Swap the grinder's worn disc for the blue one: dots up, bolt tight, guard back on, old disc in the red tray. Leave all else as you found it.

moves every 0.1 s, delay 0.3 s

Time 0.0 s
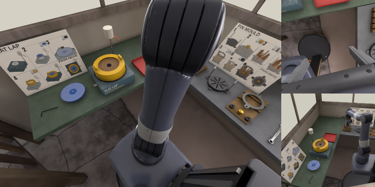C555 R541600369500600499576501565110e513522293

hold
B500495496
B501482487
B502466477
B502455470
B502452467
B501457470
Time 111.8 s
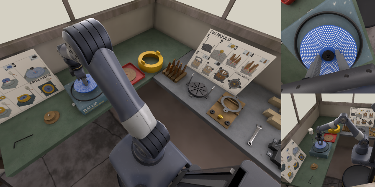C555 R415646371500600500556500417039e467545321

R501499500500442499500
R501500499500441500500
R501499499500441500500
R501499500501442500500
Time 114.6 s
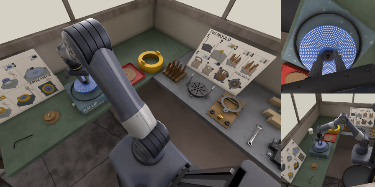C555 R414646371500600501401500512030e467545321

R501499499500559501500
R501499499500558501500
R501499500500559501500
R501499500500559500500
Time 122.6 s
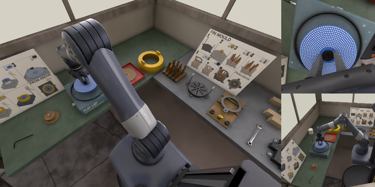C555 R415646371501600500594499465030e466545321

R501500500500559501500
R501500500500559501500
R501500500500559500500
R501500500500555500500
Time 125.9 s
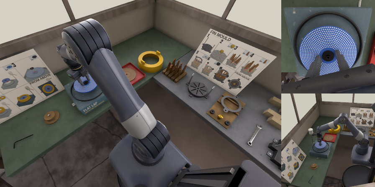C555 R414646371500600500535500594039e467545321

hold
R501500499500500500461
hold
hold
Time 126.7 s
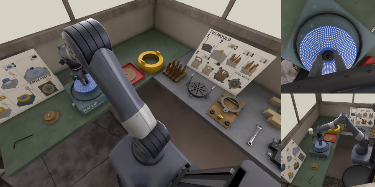C555 R414646371500600500497500600030e467545321

R501499499500549500500
R501499499500550501500
R501499499500550501500
R501499500499551501500
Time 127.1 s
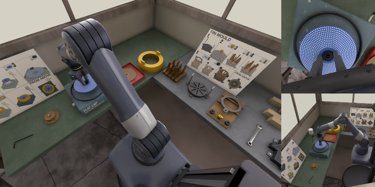C555 R415646371501600500538500592030e466545321

R501499500499551501500
R501499500499550501500
R501499500500550501500
R501499500500551501500
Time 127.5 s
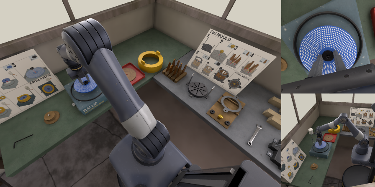C555 R415646371501600500592499540030e466545321

R501499500500551501500
R501499500500549501500
R501499500500539501500
R501499500500528501500
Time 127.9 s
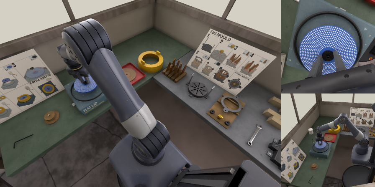C555 R415646371501600500594499465030e466545321

R501499500501524501500
R501499500501522500500
R501499499500514500500
hold
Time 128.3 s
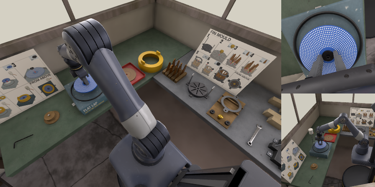C555 R415646371500600499562499422030e467545321

hold
hold
hold
hold
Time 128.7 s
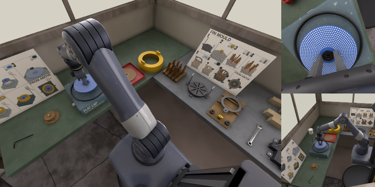C555 R415646371500600500549500413030e467545321

R501500499
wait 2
R501500499500510500500
R501500499500519500500
R501500499500523500500
R502499499500523500500
R502499499500523500500
R502499499499522500500
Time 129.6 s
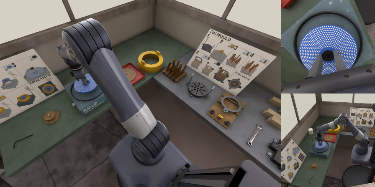C555 R414646371500600500533500406030e467545321

R501499499499514500500
hold
hold
R501499499500501501512
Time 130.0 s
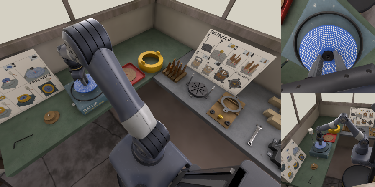C555 R415646371500600500503500400030e467545321

hold
hold
hold
hold
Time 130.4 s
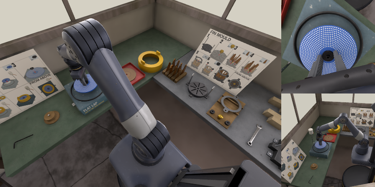C555 R415646371500600500501500400030e467545321

hold
R501498500
R501492500
R502484501500499500500
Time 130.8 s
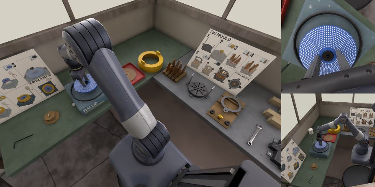C555 R415646371500600500501500400042e467545321

R510478506501494500500
R520477513501487500500
R534486522500477500500
R545496530500468499500
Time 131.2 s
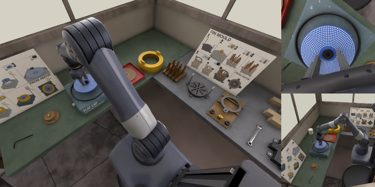C555 R415642372500600500502500400042e469542320

R552502535500464499500
R552502535500463500500
R552503535500463500500
R552503534501463499500
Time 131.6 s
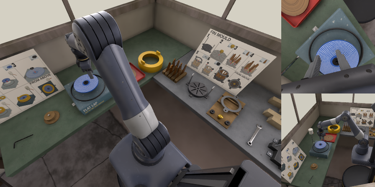C555 R431637383500600500540500408042e478541324

R552502535501463499500
R552502535501462499500
R552503535500463500500
R552503534500463500500
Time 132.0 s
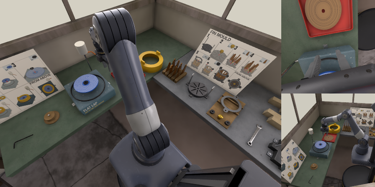C555 R453639398500600500583500444042e487542332

R551502534501463499500
R551502534501463499500
R552503534501462499500
R550503533501464499500
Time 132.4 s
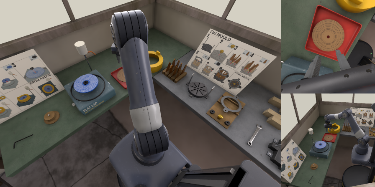C555 R473640412499600499599501490042e494546339

R543506528500469499500
R535511523500475500500
R520512513501485500500
R508510505501494499500
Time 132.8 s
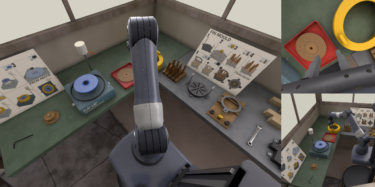C555 R498641429500600500587500550042e505557351

R501505500501498499500
hold
hold
hold
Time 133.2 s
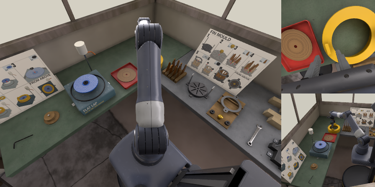C555 R505646434500600500575500566042e507562354

hold
hold
hold
R499499499
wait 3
